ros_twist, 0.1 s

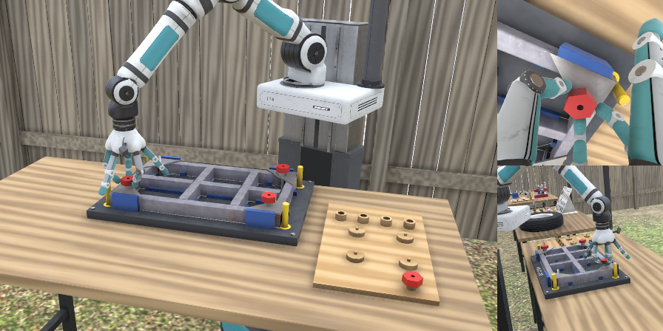R 623 -215 70, 0 0 -100, -12 -99 0, 45, tips 0 -31 146, 100 -32 140, 17 24 145, -18 25 146, -102 -34 138. Base. Camera 1450 797 597, -76 -55 -35, -59 81 2

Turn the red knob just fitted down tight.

twist: {linear: {x: 0.000, y: 0.000, z: 0.000}, angular: {x: 0.01, y: -0.01, z: 1.97}}
gripper: {position: 0.048}
thumb: {thumb_x: 0.000, thumb_y: 0.000, thumb_z: 0.000}
index: {index_x: 0.000, index_y: 0.000, index_z: 0.000}
middle: {middle_x: 0.000, middle_y: 0.000, middle_z: 0.000}
ring: {ring_x: 0.000, ring_y: 0.000, ring_z: 0.000}
little: {little_x: -0.035, little_y: -0.009, little_z: -0.030}
cmd_vel: {linear: {x: 0.000, y: 0.000}, angular: {z: 0.00}}
